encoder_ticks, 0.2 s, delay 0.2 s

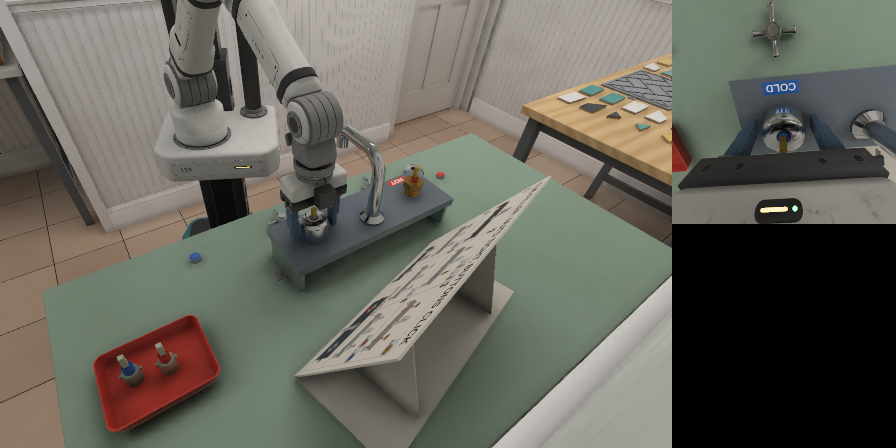R joints -27 33 90 0 58 3, 576 268 919, 0 0 -100, -42 91 0, 74. Torso joints 421. Camera 1096 201 1414, -72 15 -68, 16 99 5
1735,2419,3068,2048,2704,2080,74,421

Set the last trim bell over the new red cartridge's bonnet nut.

1733,2377,3014,2047,2799,2083,74,421
